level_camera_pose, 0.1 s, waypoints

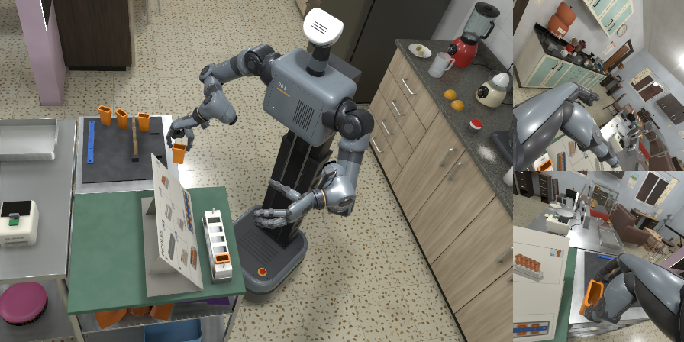R -84 1244 1173, -5 96 -26, -97 1 23, 31, tips 17 11 124, 26 74 125, 6 44 63, -13 42 57. L 195 987 763, -92 16 35, 33 -14 93, 96, tips 17 13 122, 29 -106 123, 6 -107 125, -18 -107 121. Base. Camera 2351, 13 75 65, 99 -17 0
R479811543495596474403501523031t500500500i500500500m500500500r500500500 L549747441408516535533486593096t500500500i500500500m500500500r500500500 B500500500

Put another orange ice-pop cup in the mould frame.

R483811542494596474403500526017t501514499i499488497r500499500
